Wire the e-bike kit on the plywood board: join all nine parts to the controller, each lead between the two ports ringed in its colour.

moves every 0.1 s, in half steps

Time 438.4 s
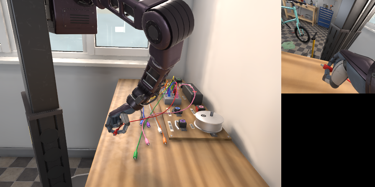C520 R484587388495594466404505529000t515530589i515548591m505537554r492534549l482533544e515496357

R582412586531518474500
R585412589532520472500
R585420589534520473500i506476479r500501499l500501499
R590428595534522471500
R593446598537522470500
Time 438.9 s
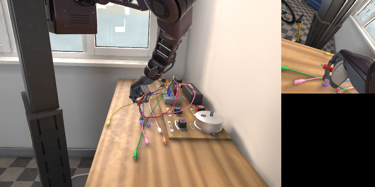C520 R505567410513599491413516546000t515530589i516548591m505538553r492535548l482535543e515482352

R598460602537522468500
R601474607540522466500
R601484607540522466500r500501499
R602490609540522466500e525530533
R604490610540524464500
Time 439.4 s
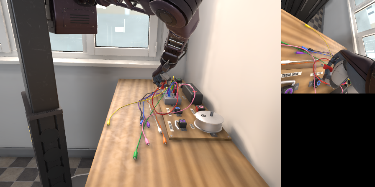C520 R530560436540590517428519567000t515530589i516548591m505538553r492536547l482535542e519486357

R602490609540524464500
R600490609540524464500
R600492609540522466500
R601494611540522464500
R601498611540522464500
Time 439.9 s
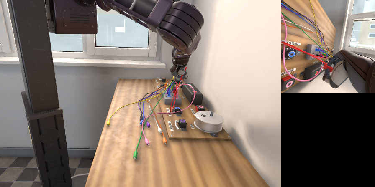C520 R556556463567567534447511584000t515530589i516548591m505538553r492536547l482535542e524500370

R598508608540524466500
R589530597534522471500
R574554584529518475500
R558570568519512481500
R542574555512508487500
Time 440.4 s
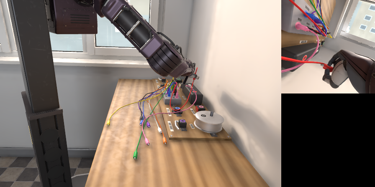C520 R577563485584541536462497592000t515530589i516548591m505538553r492536547l482535542e519523393

R527562540
R514548528501502496500t505526480i507474478
R506528514
R498516506
R497506503
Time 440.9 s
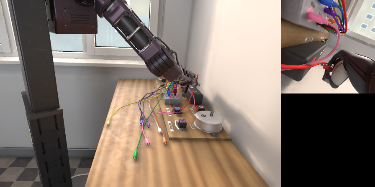C520 R581573491586537536463495593000t515530589i515548591m505538553r492536547l482535542e517527406

R497504501
hold
hold
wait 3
R496498499
hold
